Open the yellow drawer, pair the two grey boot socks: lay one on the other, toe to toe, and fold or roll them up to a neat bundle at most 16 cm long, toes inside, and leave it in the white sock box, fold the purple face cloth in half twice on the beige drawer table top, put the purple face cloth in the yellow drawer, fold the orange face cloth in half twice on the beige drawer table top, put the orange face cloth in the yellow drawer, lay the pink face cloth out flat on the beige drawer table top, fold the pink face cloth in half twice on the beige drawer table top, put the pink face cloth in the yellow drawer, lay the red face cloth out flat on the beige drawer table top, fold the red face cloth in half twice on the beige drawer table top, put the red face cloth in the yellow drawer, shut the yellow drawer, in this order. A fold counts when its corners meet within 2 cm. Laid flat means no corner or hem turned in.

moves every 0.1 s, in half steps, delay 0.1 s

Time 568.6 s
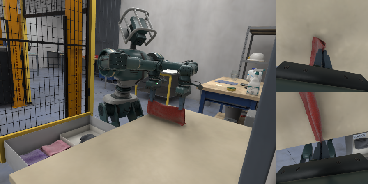C513 R529576511500600500439500421004e478513457 L567575480501600501439501421005e595521550

R477518472e462504488 L477518472
R478518470 L477518472
R478518470 L478518470
R478520473 L480520472
R480522474 L480522474
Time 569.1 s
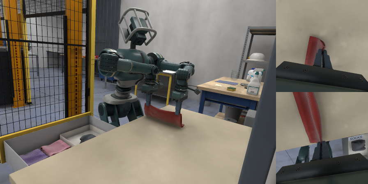C513 R522581503500600500439500421004e466516454 L560581471501600501439501421005e586524542

R481522473 L480522474
R480524474 L480524474
R480524474 L480524474
R480524474 L481524476
R480524474 L481524476
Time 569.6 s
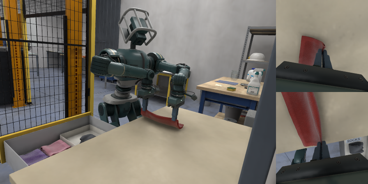C513 R517587497500600500439500421004e459519453 L555586465501600501439501421005e579526537

R480524474 L480526474
R481526476 L481526473
R481528476 L481526476
R481526476 L481526476
R481524476 L484524475
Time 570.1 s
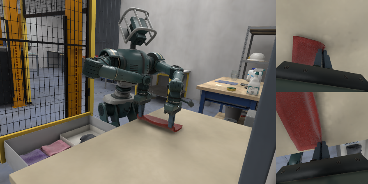C513 R512594489500600500439500421004e448523453 L550594458500600501439501421005e564531531

R486520480 L486520482
R491516486 L491514489e471516496
R495508493e494498500
L498502499499500502500
hold
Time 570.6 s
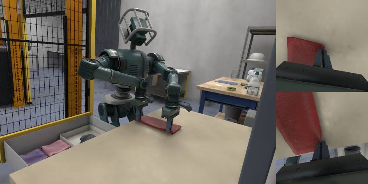C513 R509598486500600500439500421004e444524453 L548597455501600500439501421005e557534529

L500502500
hold
hold
R500502500500500500514 L500500500500500500513
hold
hold
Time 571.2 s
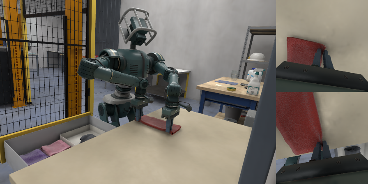C513 R509598486500600500439500421013e445524453 L548597455500600500439500421015e557533530

hold
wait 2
R497500497
R494500492 L498500499
R494500492
R497500495 L497500500
